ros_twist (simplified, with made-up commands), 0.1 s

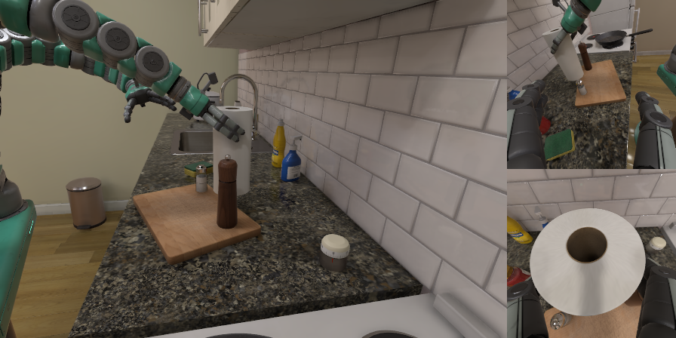R 661 -164 233, 77 -23 -60, -29 -96 0, 88, tips 0 -55 146, 12 50 147, -12 50 147. L 518 140 242, 11 -92 -38, -96 -1 -27, 126, tips 0 75 145, 12 -74 147, -12 -74 147. Camera 335 -809 380, 49 80 -33, 86 -51 4

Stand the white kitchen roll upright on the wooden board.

right_twist: {linear: {x: -0.237, y: 0.026, z: -0.021}, angular: {x: 0.00, y: 0.00, z: -0.31}}
right_gripper: {position: 0.073}
right_thumb: {thumb_x: 0.000, thumb_y: 0.000, thumb_z: 0.000}
right_index: {index_x: 0.000, index_y: 0.000, index_z: 0.000}
right_middle: {middle_x: 0.000, middle_y: 0.000, middle_z: 0.000}
left_twist: {linear: {x: 0.000, y: 0.000, z: 0.000}, angular: {x: 0.00, y: 0.00, z: 0.00}}
left_gripper: {position: 0.126}
left_thumb: {thumb_x: 0.000, thumb_y: 0.000, thumb_z: 0.000}
left_index: {index_x: 0.000, index_y: 0.000, index_z: 0.000}
left_middle: {middle_x: 0.000, middle_y: 0.000, middle_z: 0.000}
